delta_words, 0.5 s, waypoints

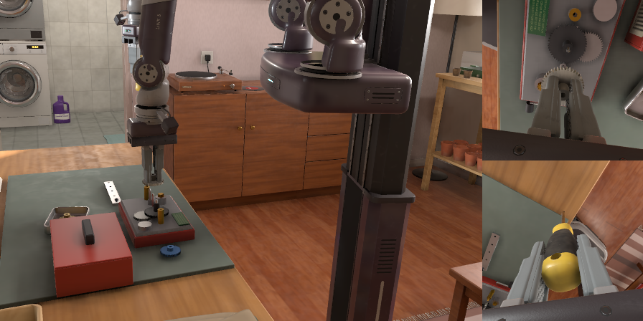R -282 207 1430, -1 100 0, 47 1 88, 32. L -175 370 1000, 0 100 1, -92 0 -38, 11. Base. Camera 1331, 1 31 95, 100 -4 0

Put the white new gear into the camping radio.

R away 1 tipaway 0 close 32 L left 1 down 10 tipaway 0 close 4
